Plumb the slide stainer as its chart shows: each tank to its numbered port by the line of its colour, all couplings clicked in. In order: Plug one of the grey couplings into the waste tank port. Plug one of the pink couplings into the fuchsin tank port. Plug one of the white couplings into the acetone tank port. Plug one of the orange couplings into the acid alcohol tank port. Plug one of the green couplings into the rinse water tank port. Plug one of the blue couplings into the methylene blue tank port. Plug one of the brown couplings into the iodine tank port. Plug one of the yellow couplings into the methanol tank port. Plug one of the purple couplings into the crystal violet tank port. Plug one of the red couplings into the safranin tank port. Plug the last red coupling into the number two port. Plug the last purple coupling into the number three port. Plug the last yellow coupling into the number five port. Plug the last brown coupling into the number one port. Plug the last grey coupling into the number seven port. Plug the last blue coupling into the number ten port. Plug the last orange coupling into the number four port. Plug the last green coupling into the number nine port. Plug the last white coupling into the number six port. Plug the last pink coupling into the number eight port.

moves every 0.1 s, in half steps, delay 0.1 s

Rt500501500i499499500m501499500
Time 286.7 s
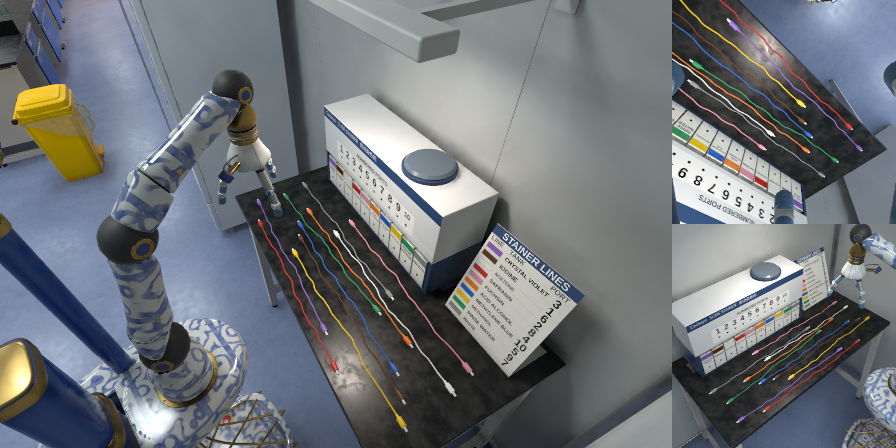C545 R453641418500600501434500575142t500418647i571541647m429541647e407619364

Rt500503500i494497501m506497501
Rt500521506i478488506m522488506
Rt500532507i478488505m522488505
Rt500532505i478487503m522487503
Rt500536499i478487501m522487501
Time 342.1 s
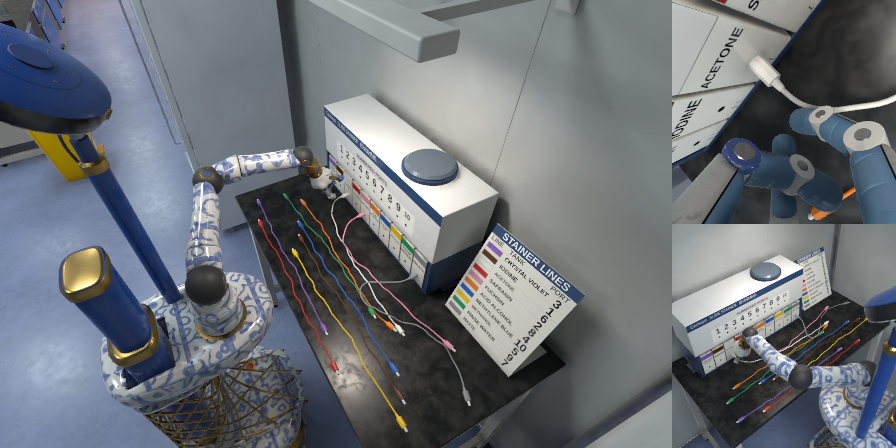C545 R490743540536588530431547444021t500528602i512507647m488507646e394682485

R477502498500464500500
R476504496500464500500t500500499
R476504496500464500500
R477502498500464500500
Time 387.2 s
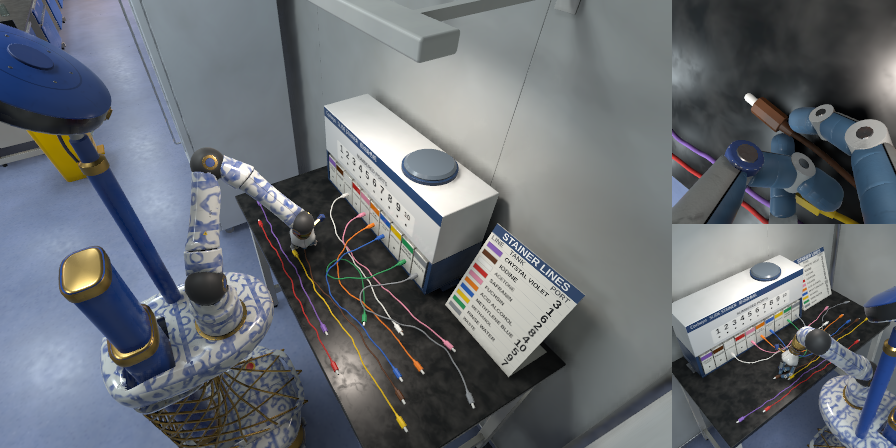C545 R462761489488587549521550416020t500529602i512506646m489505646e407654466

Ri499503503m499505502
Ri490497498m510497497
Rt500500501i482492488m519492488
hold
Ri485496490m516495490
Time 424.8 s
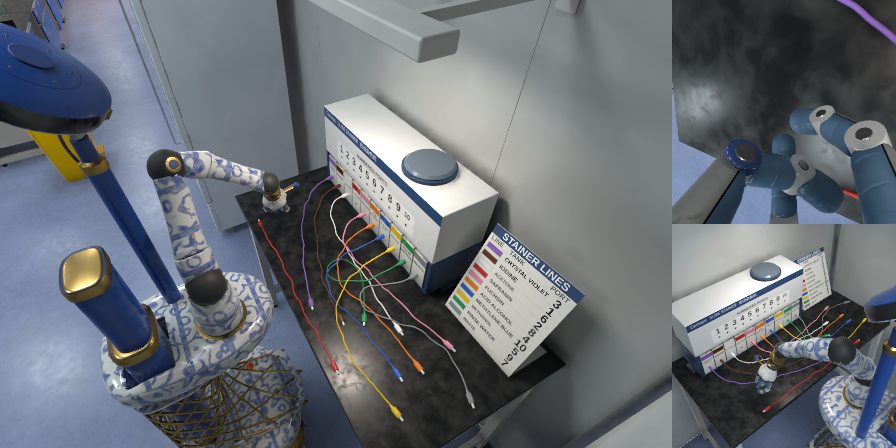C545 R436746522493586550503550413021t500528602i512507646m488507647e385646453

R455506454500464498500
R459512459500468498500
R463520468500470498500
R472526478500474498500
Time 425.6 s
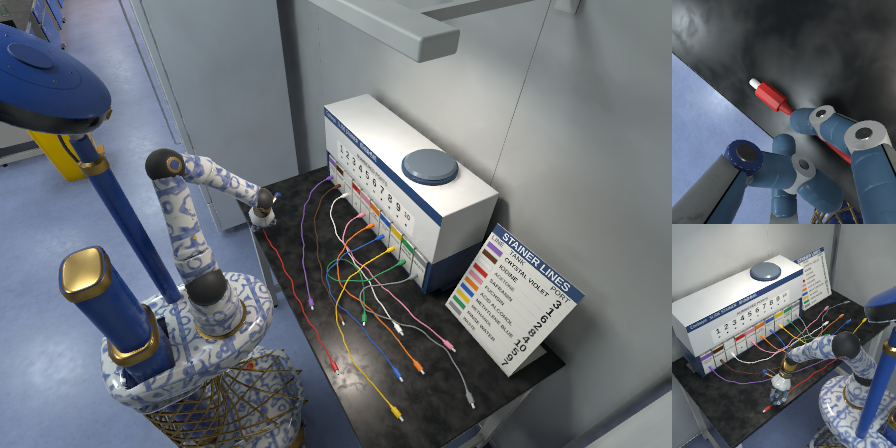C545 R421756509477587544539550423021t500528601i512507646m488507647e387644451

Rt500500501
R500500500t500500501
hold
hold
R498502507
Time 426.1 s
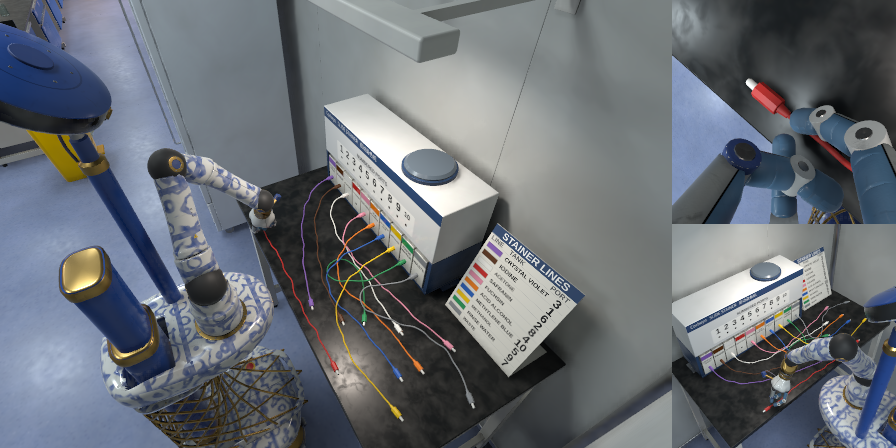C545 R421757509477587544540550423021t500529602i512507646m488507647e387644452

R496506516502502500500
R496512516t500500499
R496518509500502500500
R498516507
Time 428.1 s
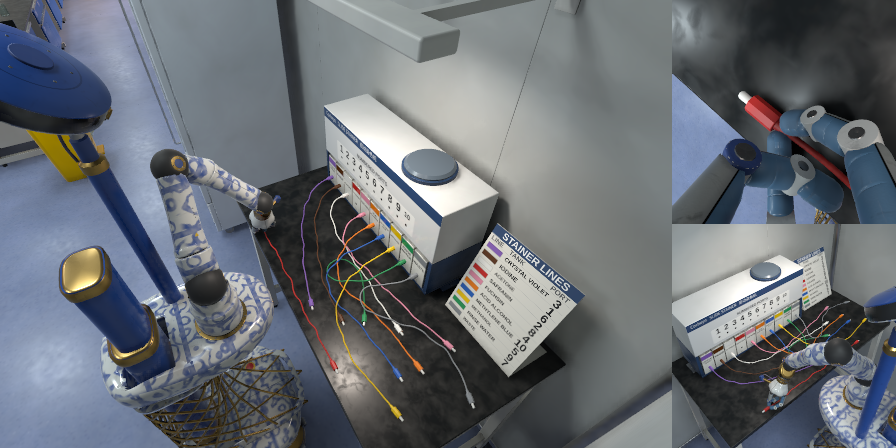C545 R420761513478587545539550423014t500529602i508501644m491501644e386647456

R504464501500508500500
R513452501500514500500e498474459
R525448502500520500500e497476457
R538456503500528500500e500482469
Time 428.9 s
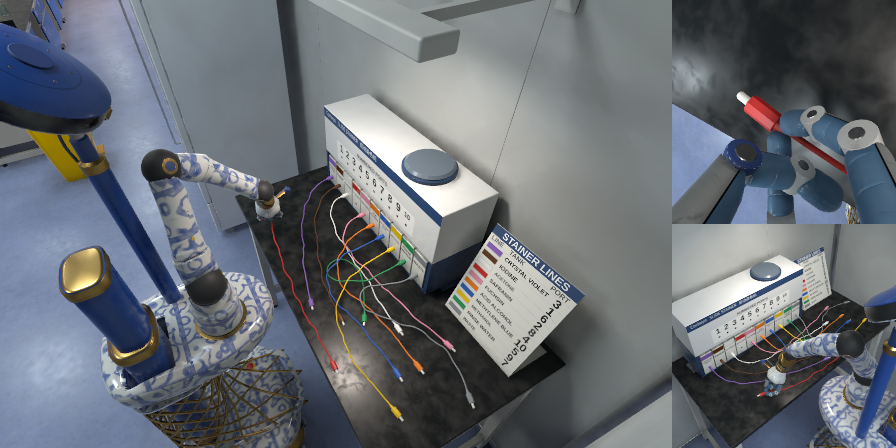C545 R432747514492587549514550415014t500529602i508501644m491501644e386641447

R562498507500536500500
R564498507500536498500
R564498507500536498500
R561498505500536500500
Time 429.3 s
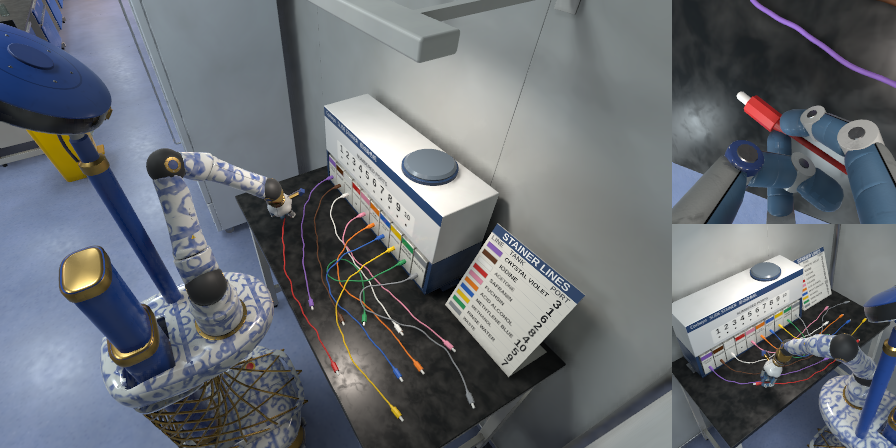C545 R447747516505587549490550414014t500528602i508501644m491501644e386644452

R561498505500534500500e496526534
R564498507500534498500
R562498509500536498500
R562498507500536500500
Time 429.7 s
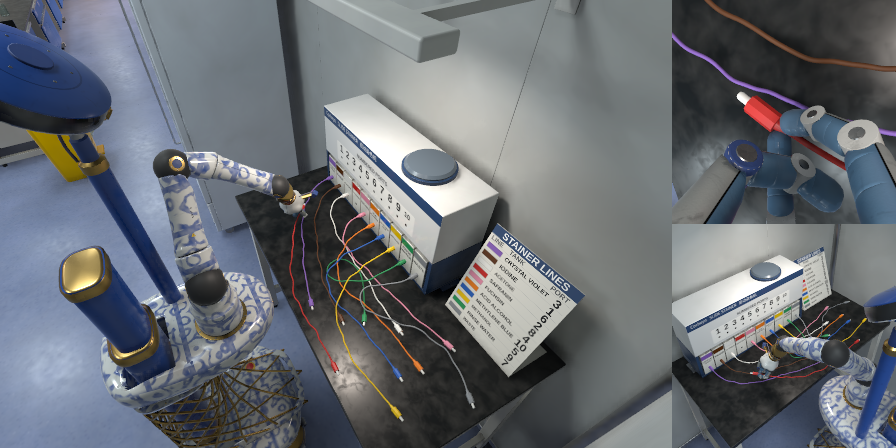C545 R461747517518587546468549419014t500529602i508501644m491501644e386650460

R562498507500536500500
R562496507501536498500
R564496507501534498500
R564498508500534500500e511548543
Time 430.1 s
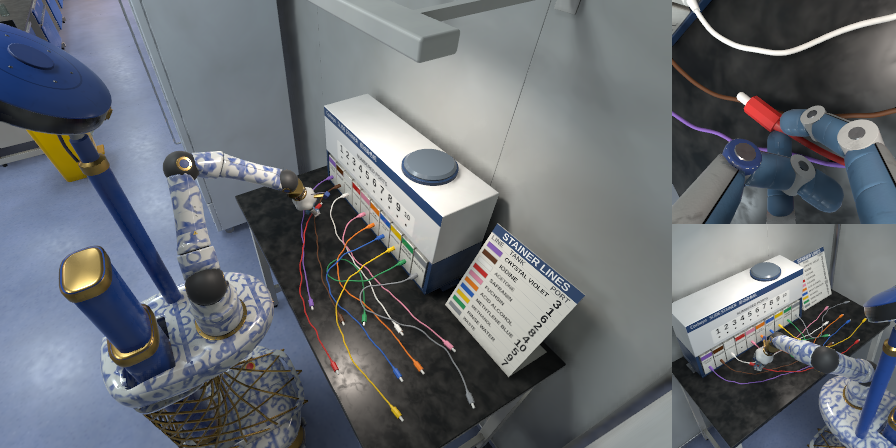C545 R475746519530587539447549431014t500529602i508501644m491501644e388657467

R562502509500534500500
R559504512500532498500
R557508512500530498500
R553514513502524500500
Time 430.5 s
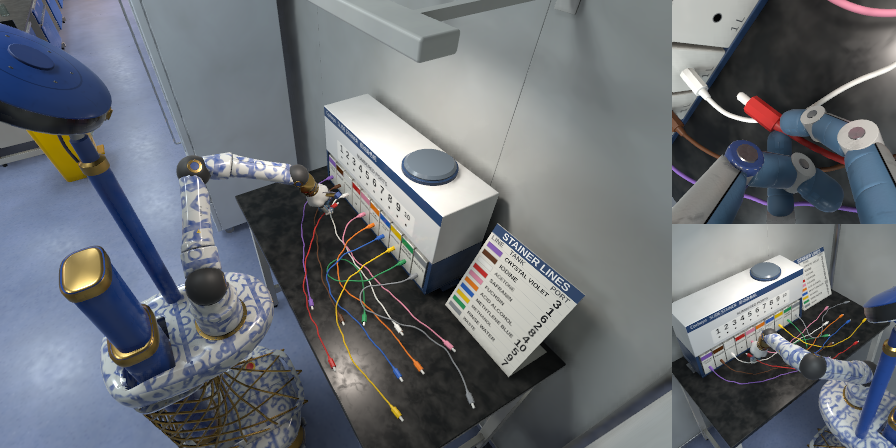C545 R489747520538587530431548447014t500529602i508501644m491501644e391668477

R545516515502520500500
R536516513502514500500
R525514510500508498500
R512508505
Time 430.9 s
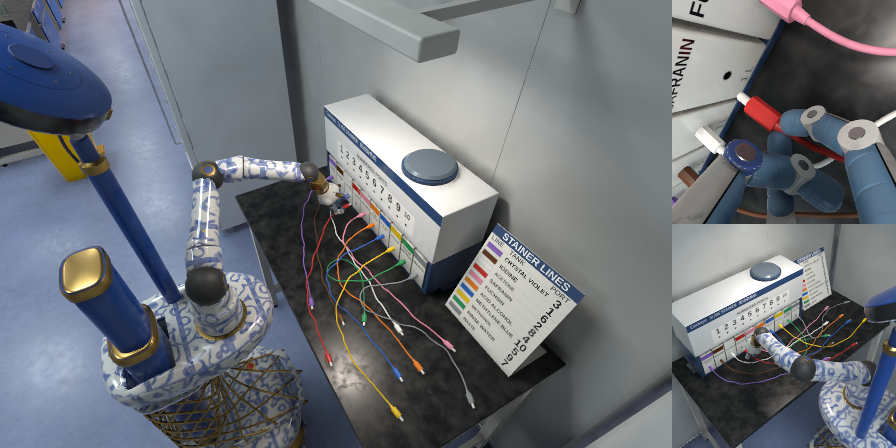C545 R500750524542588523423548458014t500529602i508501644m491501644e398676483

R502502501
R500500500502500500500
hold
hold
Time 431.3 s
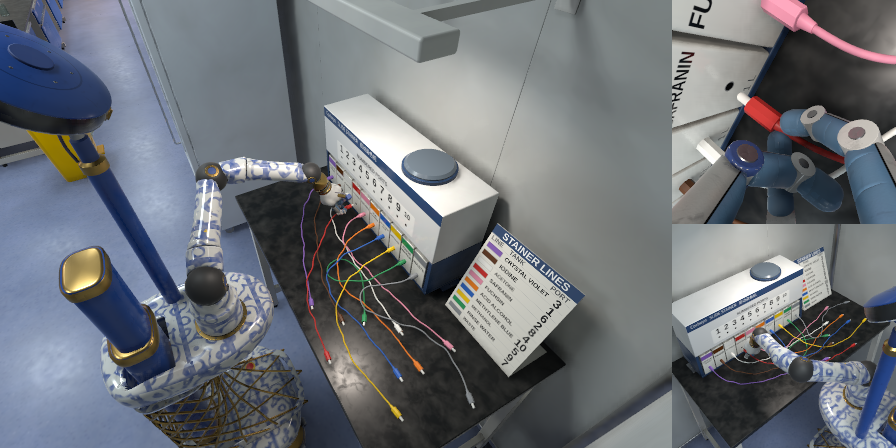C545 R501752524543587523423549460014t500528602i508501644m491501644e399678484

R502498500
R502496501499502502500
R505496503499504502500
R507498504499504502500
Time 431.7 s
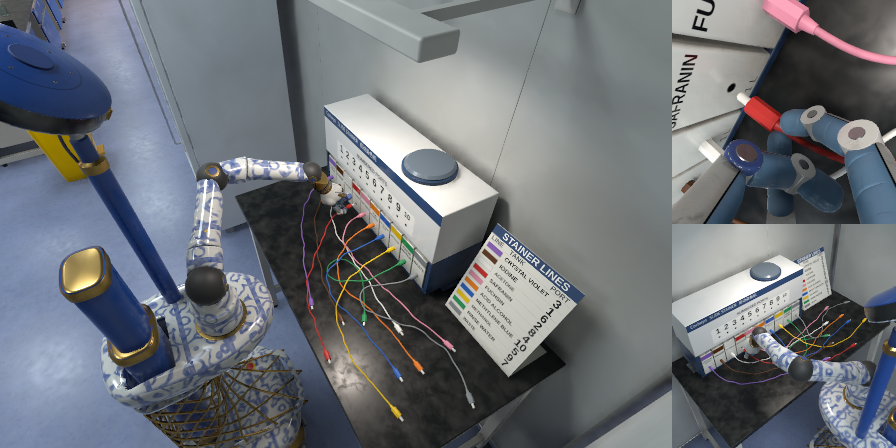C545 R502751524543588521422548460014t500529602i508501644m491501644e400679484

R508500506499502502500
R509500504
R507500504
R507498504
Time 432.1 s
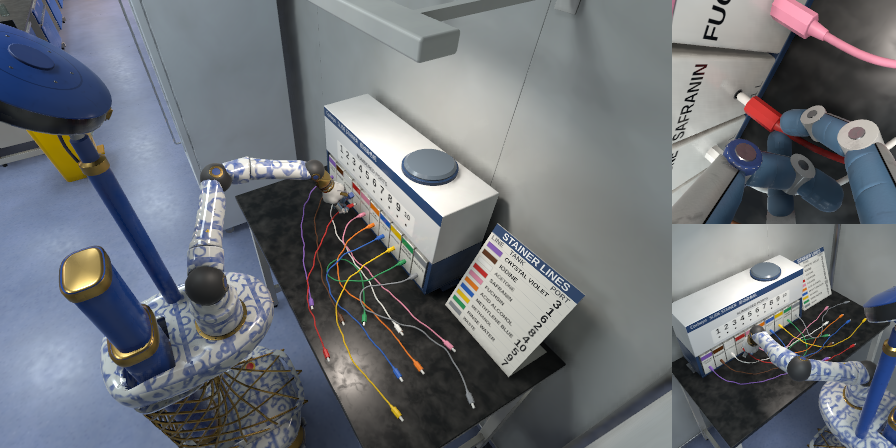C545 R504751525542588520421547461014t500528602i508501644m491501644e402680484

R507498504
R509498504
R512496505
R514496507
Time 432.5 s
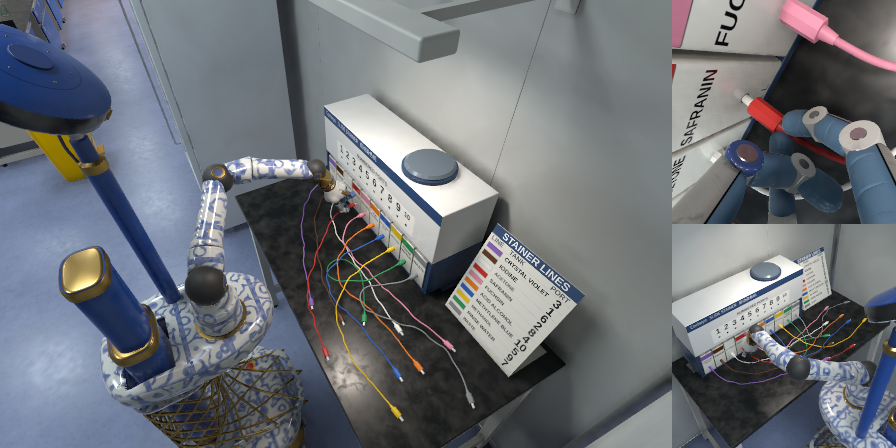C545 R505751526542589520421547461015t500529602i509503644m492503644e403680485

hold
hold
hold
R509500504
R514498505
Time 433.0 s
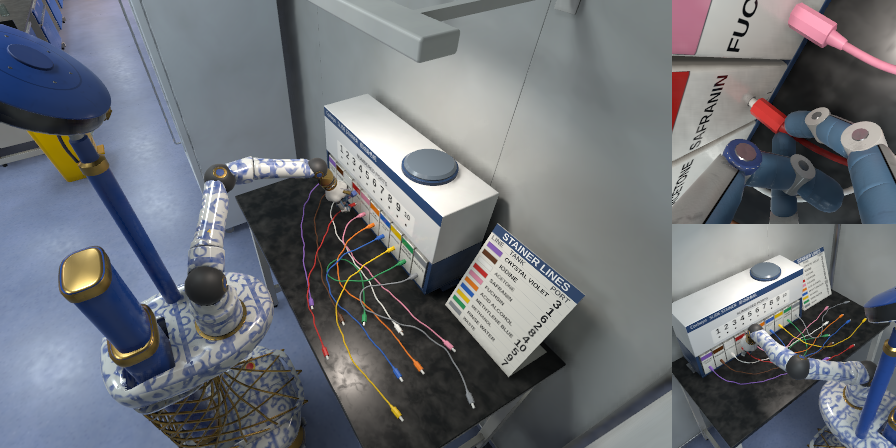C545 R506751527542589520421546461016t500529602i509505645m492505644e405681485

R518496506
R521496509
R521496511
R521494511t500500499
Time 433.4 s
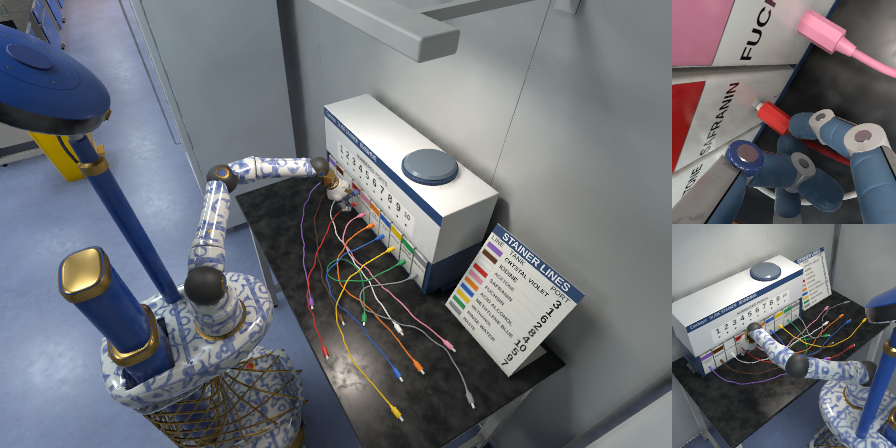C545 R508750528541589520420546461020t500529602i509509645m492510645e407681485

R518496508
hold
R504504499t500500501
R495510495
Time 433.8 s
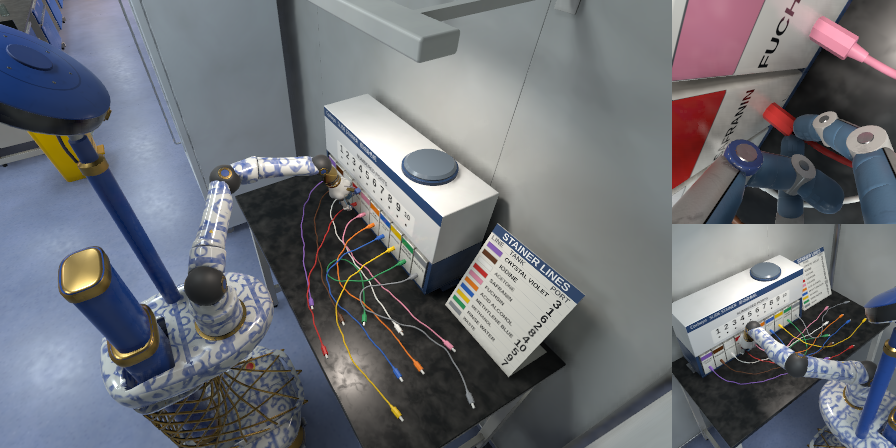C545 R509749529541589520420546460022t500529601i509512646m492512646e409682485

R492512494i485490491
R492508494i486495492m514495492
R495504495
hold
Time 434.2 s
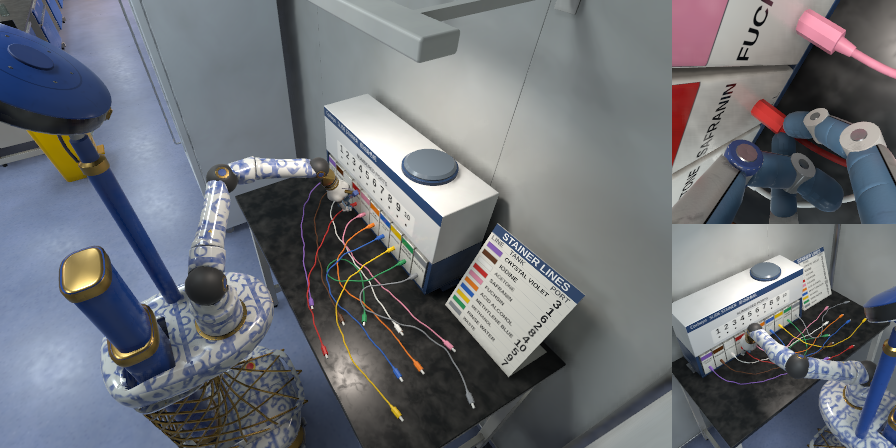C545 R507751527542588521421547461015t500529603i508503644m491504644e406681485

hold
Rt500499499i506503500m495503500
Ri509505499m491505499
Ri508506499
R500500500i505504500m494504500
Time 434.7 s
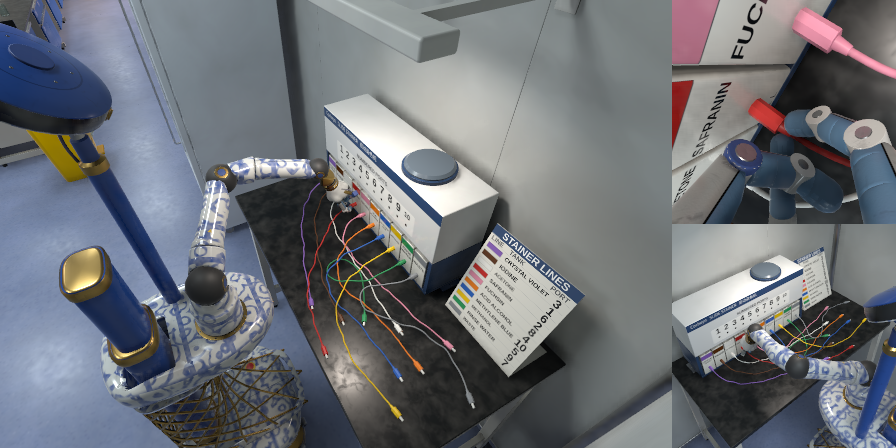C545 R507751527542588521421547461019t500528602i511505643m488506643e406681485

Rt500501501i499500502m501500502
Ri496499503m504499503
Rm505498502
hold
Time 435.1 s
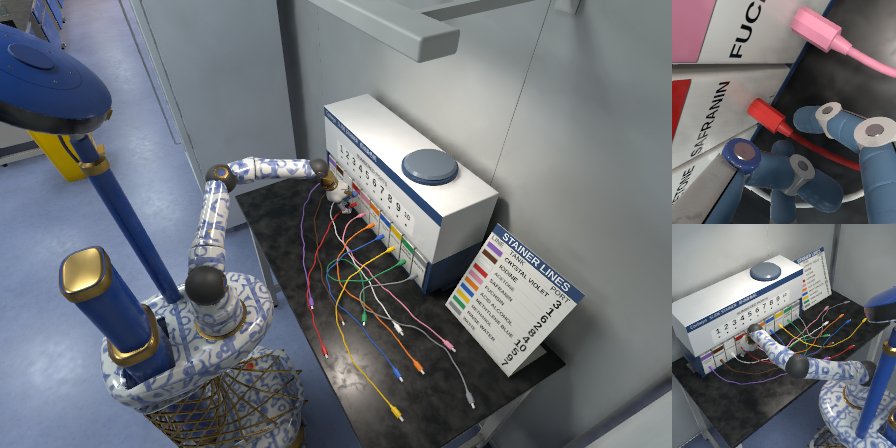C545 R507751527542588521421547461025t500528602i514508645m484508645e406681485

Ri499499501m502499501
hold
hold
R492486492500506500500
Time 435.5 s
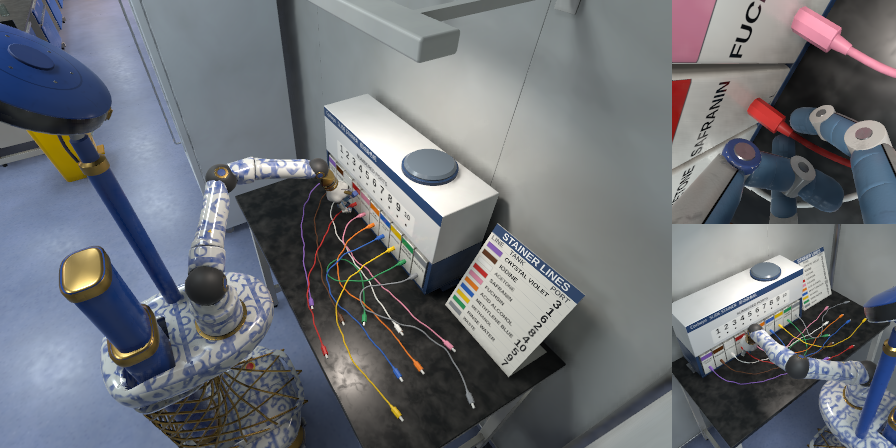C545 R507751527542588521421547461022t500529603i512507647m488507647e406681485

R484472479500510500500
R477468458498516500500
R478472439498524499500
R478480421498530499500e451498496
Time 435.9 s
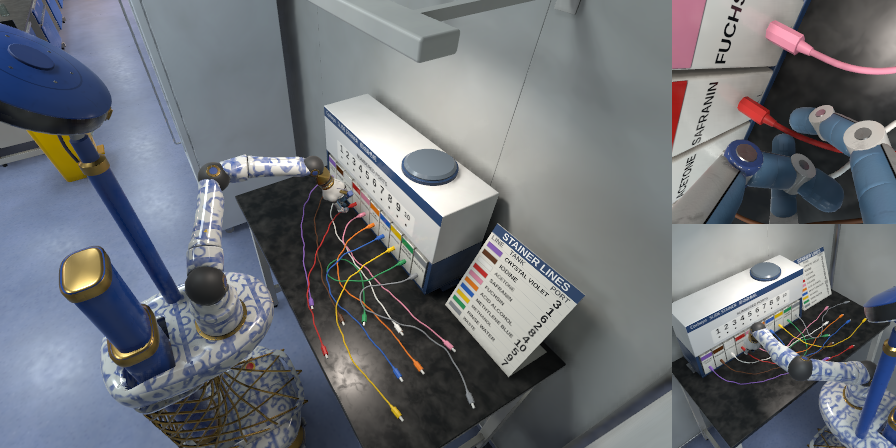C545 R503746520544588516417547469021t500529602i512507647m488507647e401678484

R478488406496534499500
R483496399496536499500
R486502396496536499500
R486504396496536501500
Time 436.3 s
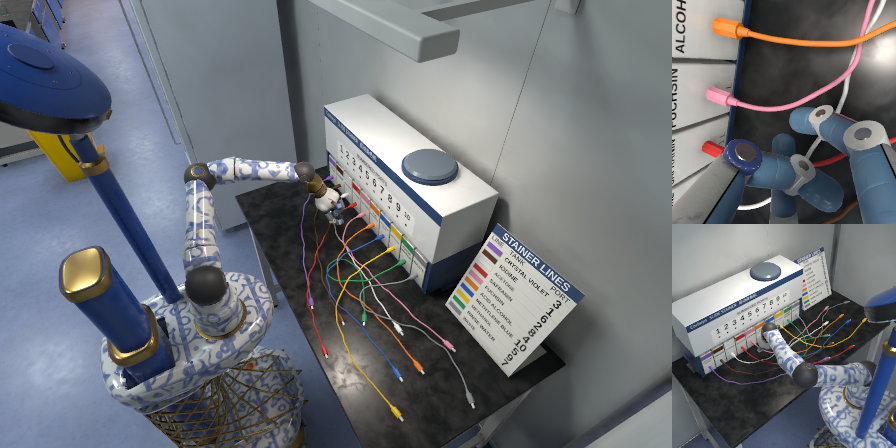C545 R499743499548588503413548490021t500529602i512507647m488507647e391677482

R486506396496534501500
R486506396494534500500t500499499
R486504396494536500500
R486504396496536501500
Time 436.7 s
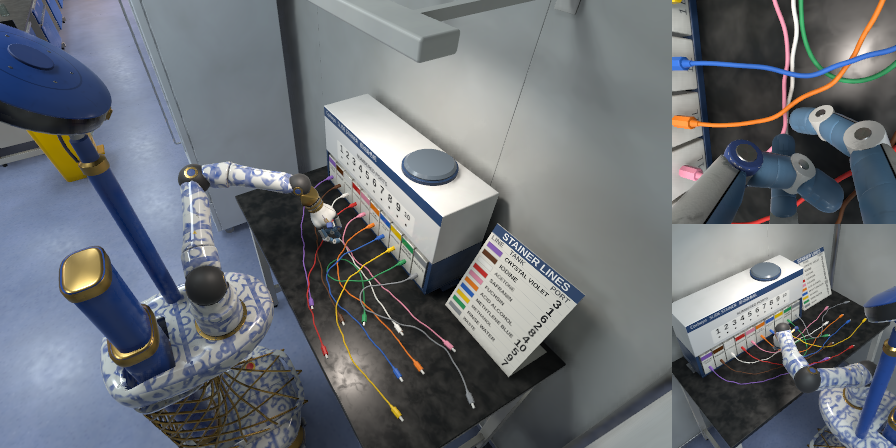C545 R496744476547588489413548511021t500528602i512507647m488507647e386678482

R486504396494534501500t500500501
R486504396494534501500
R486504396496536501500e518520512
R488504396496536501500
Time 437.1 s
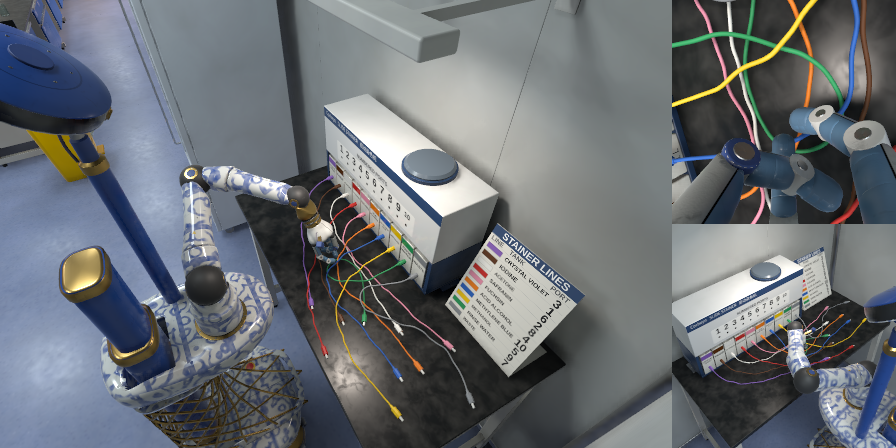C545 R493745453542588476418548532021t500528602i512507647m488507647e387679482

R488504396494534501500
R487504394494534501500
R487504394494536501500t500500499
R486504396497536503500
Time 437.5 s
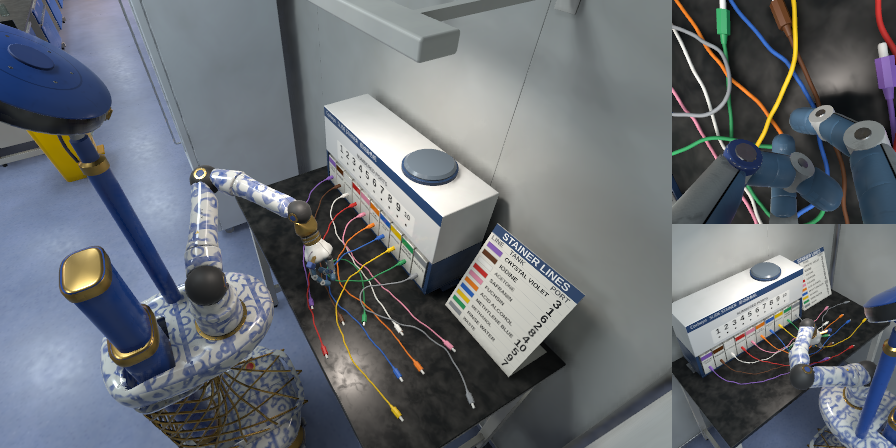C545 R490746430533587464429548551021t500528603i512507647m488507647e393681484

R486504396497534503500
R488506396496534501500
R488508398496534501500t500500501
R490512405495532503500
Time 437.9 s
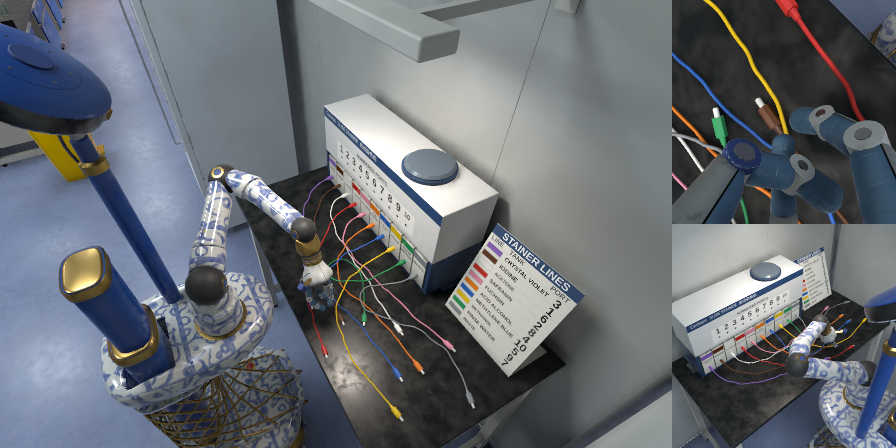C545 R487747407522587455444548567021t500528602i512507647m488507647e408681485

R493520415497530503500
R495528431496526501500
R497532449496522501500
R500530469498516500500t500500499
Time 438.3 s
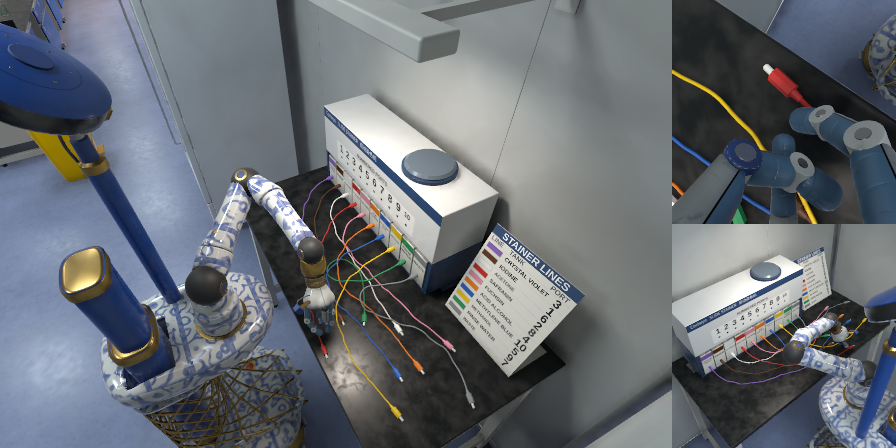C545 R485752390510586450458549577021t500528603i512507647m488507647e426683483

R501526481500508500500
R500514492500504500500
hold
Rt500500501
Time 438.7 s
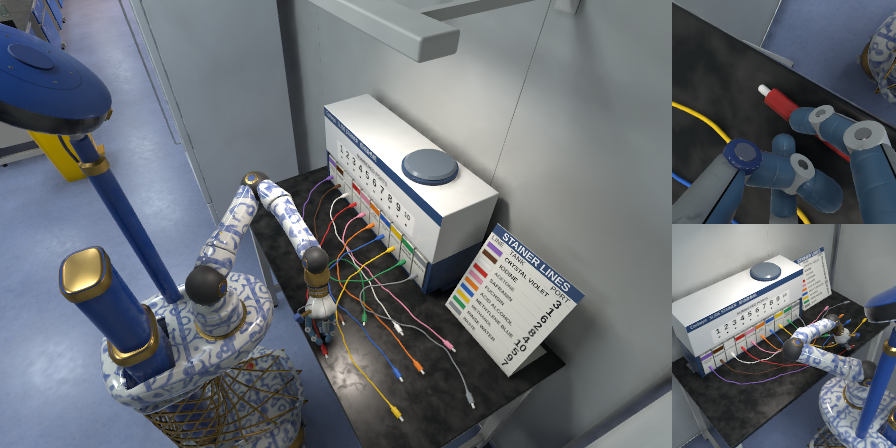C545 R485757386506586449463549579021t500528602i512507647m488507647e433686481

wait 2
R500502498499500502500
R498504499498500507500
R495510497496500507500
R495514497498502507500t500500499
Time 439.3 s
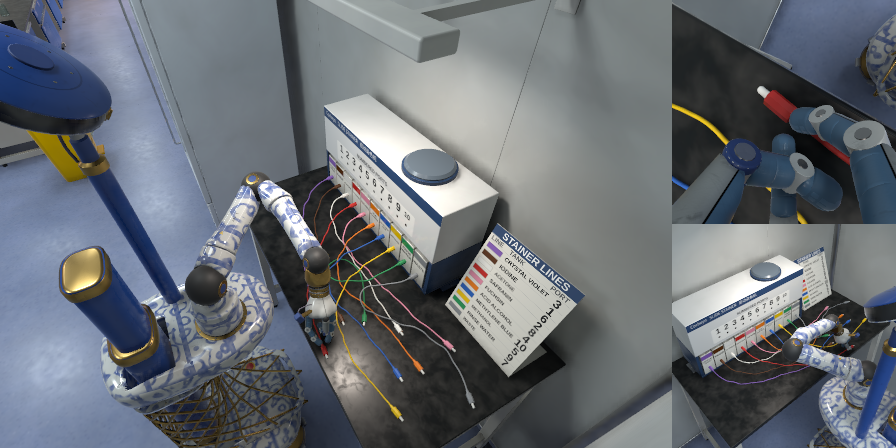C545 R485757386504586448462549578021t500528603i512507647m488507647e433687482

R498516499500502506500
R500516498
hold
R500504498t500500501m498503501
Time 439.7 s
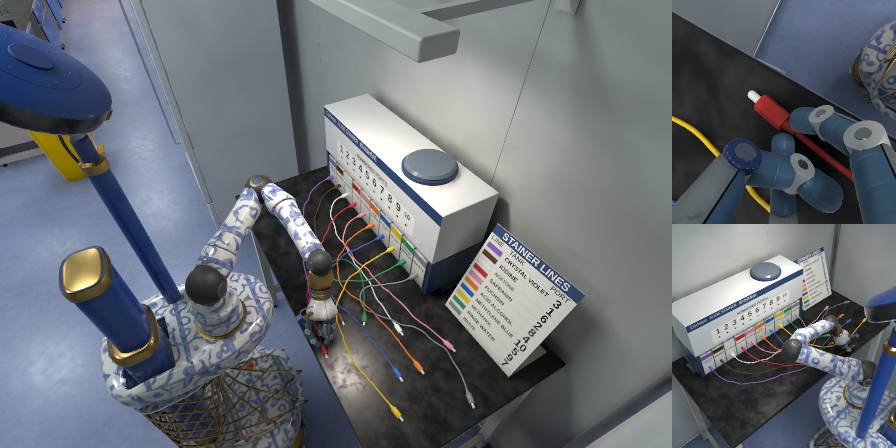C545 R484760386500585447461549578019t500528602i512507647m490505646e435690482

Rm496506502
Rm495508504
Ri492496497m499505503
Rt500500498i483491489m505499499
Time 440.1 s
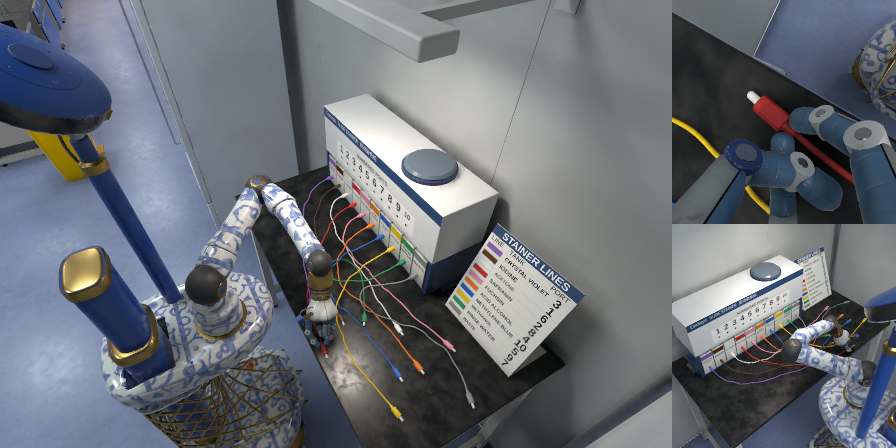C545 R484760385500585447461549578019t500528603i512506647m490505645e436690482

Ri482490488m518491488
Ri482491488
Ri481494487
Rt500500501i480497487
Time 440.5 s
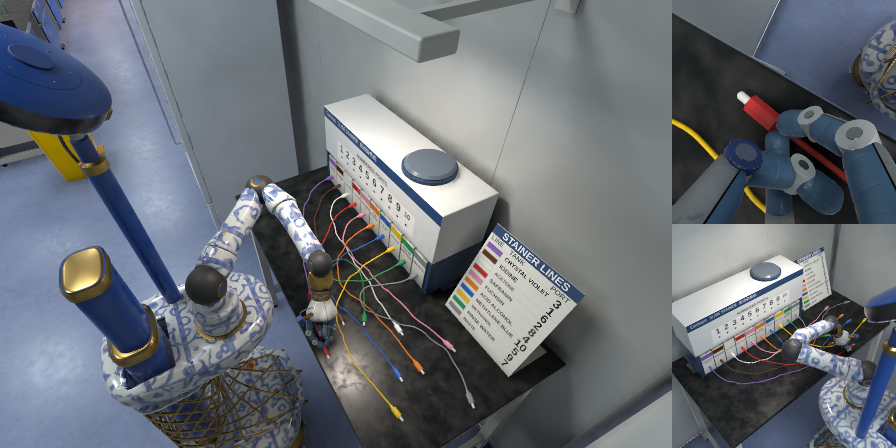C545 R484761385500585447461549578014t500528601i507499643m490499644e436690482

Ri481499488m518498490
Rt500500501
hold
hold
R500482502500496500500
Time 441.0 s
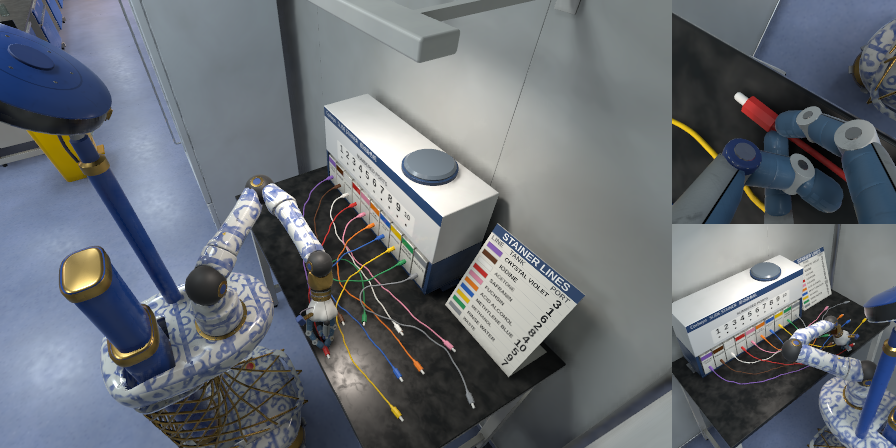C545 R484761385500585447461549578013t500528602i506498642m490499644e436690482

R500464508500492500500
R497450521500488498500e457482511
R500442539501482498500e439480513
R499444560501476498500
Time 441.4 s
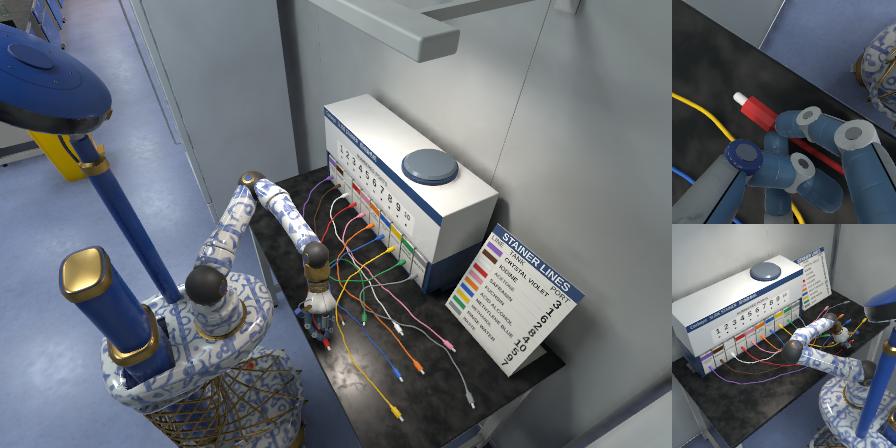C545 R484752389505585448456549575013t500528602i506498642m490499644e430686483

R499448577501472498500
R500456591502470500500
R501466595504470499500
R502472597504470499500
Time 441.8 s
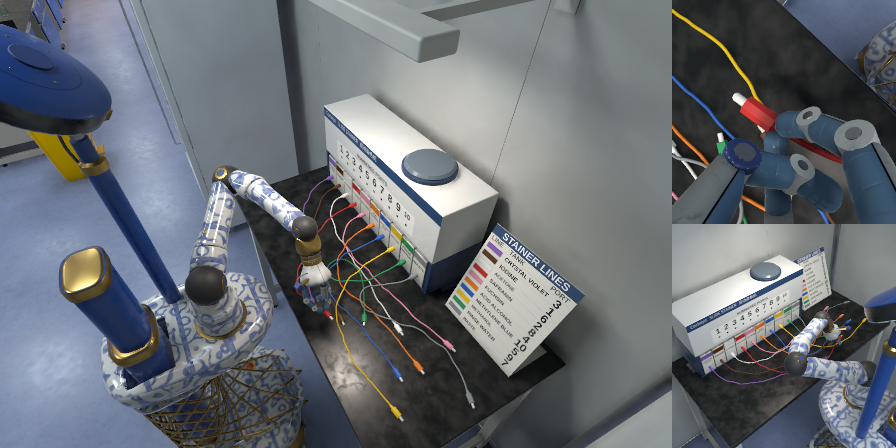C545 R485741407518586451441549564013t500528602i506498642m490499644e410683485

R502472598504470499500
R502472598504470499500
R502474598504470499500
R500474599504470499500
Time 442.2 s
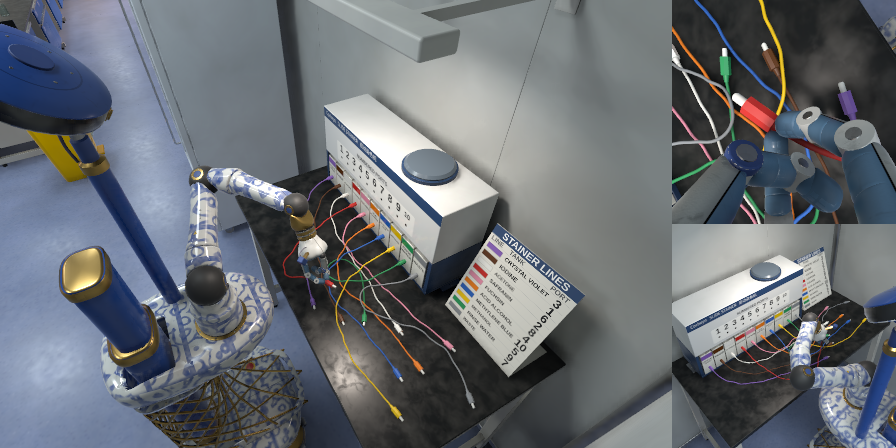C545 R485735429529586459428548551013t500528602i506498642m490499644e392682484

R502474598506470499500
R502474598506470499500
R502474598504470499500
R502474598504470501500
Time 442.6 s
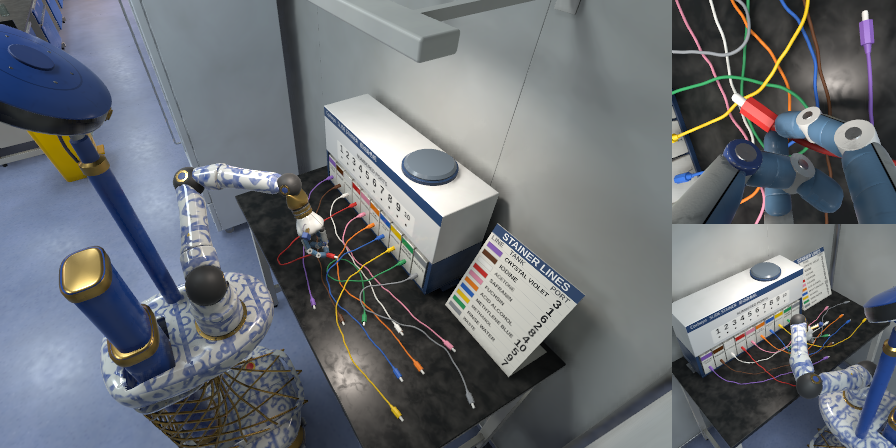C545 R485729451538587469419548534013t500528602i506498642m490499644e381681481

R502474598506470500500
R504474596506470500500
R502472598506468500500
R502472598506468500500
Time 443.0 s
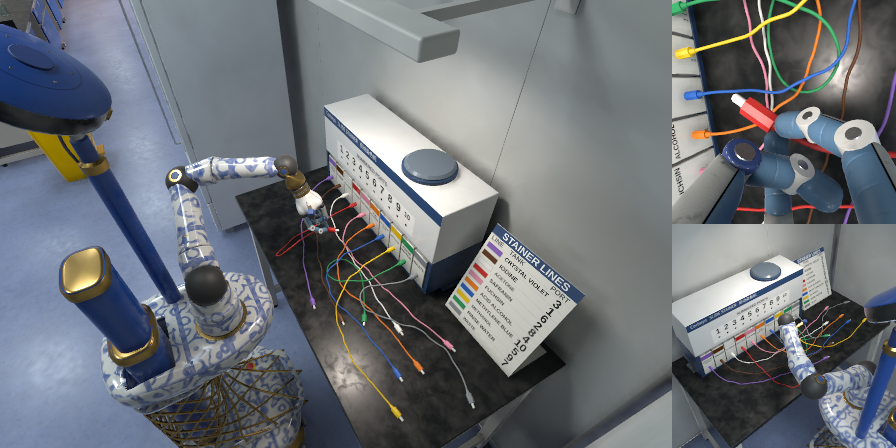C545 R486724473544588481413547517013t500528602i506498642m490499644e378678479

R504474598504470501500
R504474598504470501500
R504474596506470500500
R504472596506470500500
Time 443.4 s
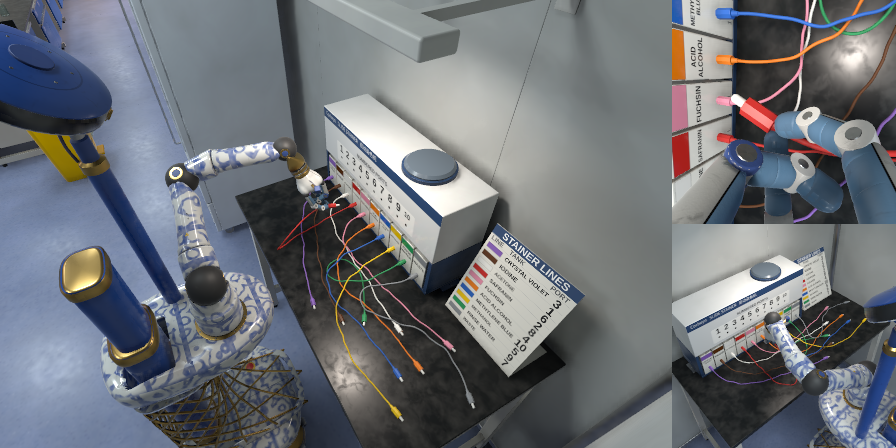C545 R486718495546589493411546497013t500528602i506498642m490499644e379674477

R504474598506470500500
R506474597506468500500
R508476597504468501500
R511482590505470503500
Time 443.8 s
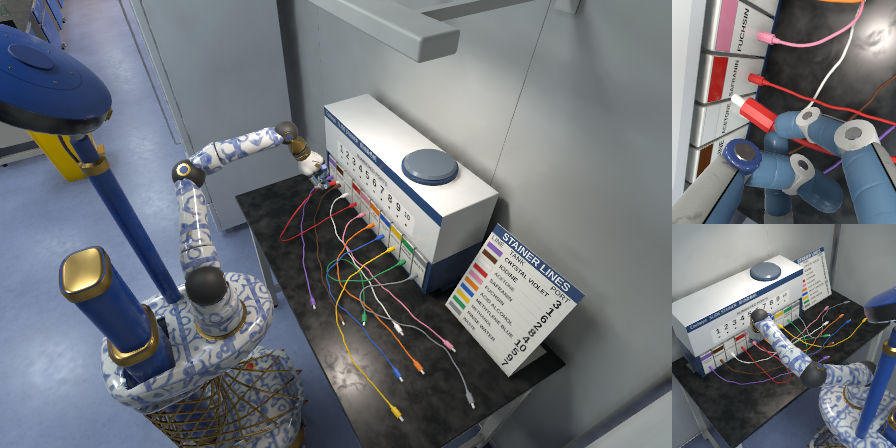C545 R487712517545589506414545478013t500528602i506498642m490499644e385671477

R517490582507472502500
R521498567506476500500
R524504554504480501500
R524510537504486501500
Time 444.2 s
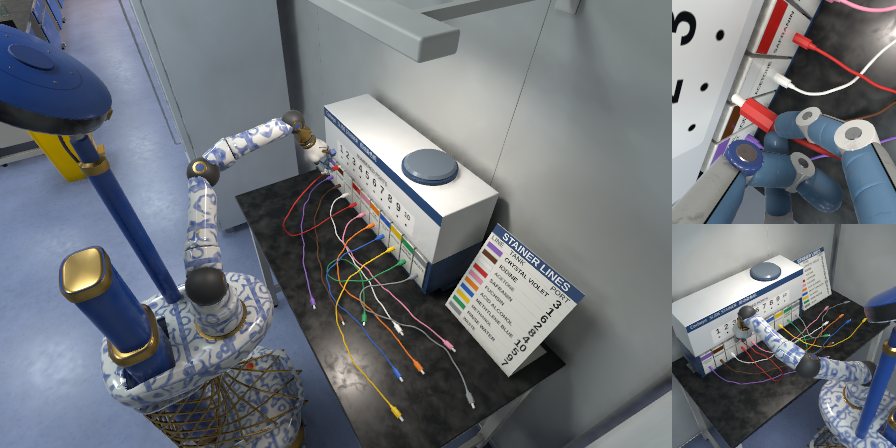C545 R490711534541590517418544463013t500528602i506498642m490499644e396670479

R522514521504490501500
R513508509
hold
hold
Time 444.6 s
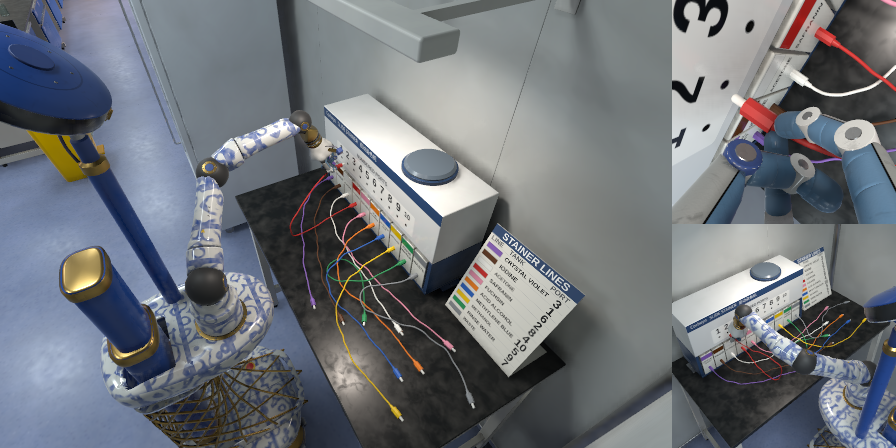C545 R493713538539590520420544459013t500528602i506498642m490499644e402671480

R500500500
hold
R502502501
R507506502500504500500
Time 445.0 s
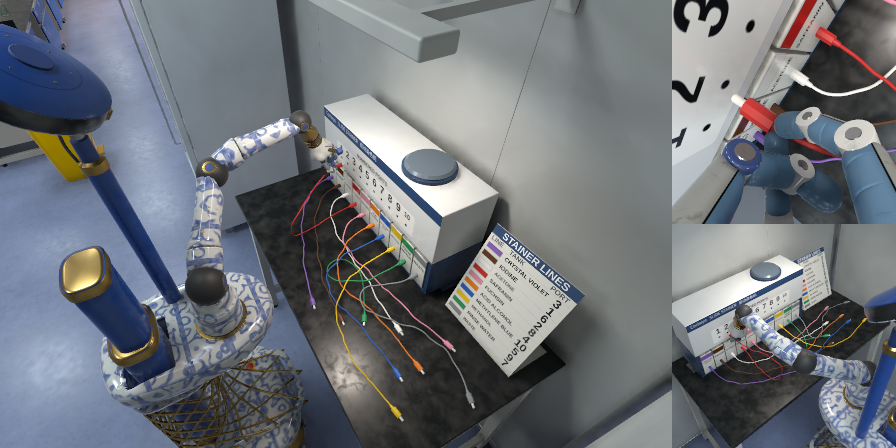C545 R493713539539589521420545459013t500528602i506498642m490499644e402671480

R509506502
R504502501500502500500
hold
R500500500
